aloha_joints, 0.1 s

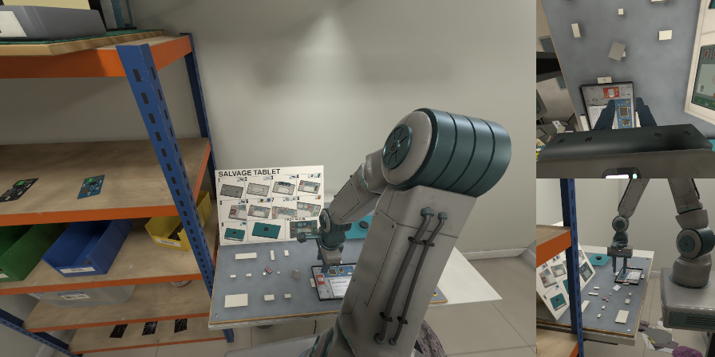R joints 42 20 25 140 -22 23 -84, 364 -108 69, 1 0 -100, 100 -7 1, 37. Torso joints 506. Base. Camera 9 137 731, 79 -12 -61, -16 -99 0
[0.736, 0.357, 0.435, 2.438, -0.388, 0.399, -1.467, 0.33, 0.506, 0.000, 0.000, 0.000]

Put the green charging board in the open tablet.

[0.812, 0.428, 0.467, 2.317, -0.387, 0.466, -1.595, 0.22, 0.506, 0.000, 0.000, 0.000]
